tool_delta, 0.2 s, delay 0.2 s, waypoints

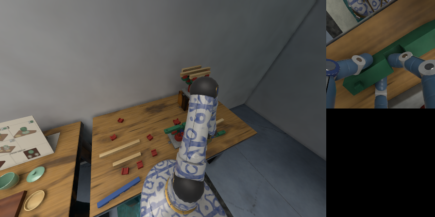R 223 775 324, -17 98 -8, -80 -9 60, 24, tips 0 -21 146, 17 10 145, -17 11 146. Base. Head -24 45. Camera 803, 0 70 71, 100 0 0

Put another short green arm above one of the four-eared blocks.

R511506431500500500485t500507497i493496497m508493496 B500500500
